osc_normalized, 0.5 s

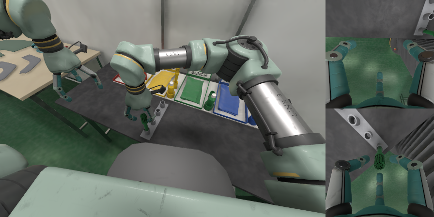R 346 133 1002, 0 1 -100, -100 -1 0, 54, tips 0 -35 147, 30 17 147, -30 18 147. L 389 382 1090, 1 0 -100, 26 -96 0, 117, tips 0 67 147, 58 -33 147, -58 -33 147. Base. Head 8 52. Camera 100 14 1385, 61 8 -79, 14 -99 0

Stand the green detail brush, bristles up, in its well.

[0.000, 0.000, -0.218, 0.000, 0.000, 0.000, 0.24, 0.000, 0.000, 0.000, 0.000, 0.000, 0.000, 0.000, 0.000, 0.000, 0.000, 0.000, 0.000, 0.000, 0.000, 0.000, -0.66, 0.000, 0.000, 0.000, 0.000, 0.000, 0.000, 0.000, 0.000, 0.000, 0.000, 0.000, 0.000, 0.000, 0.000]
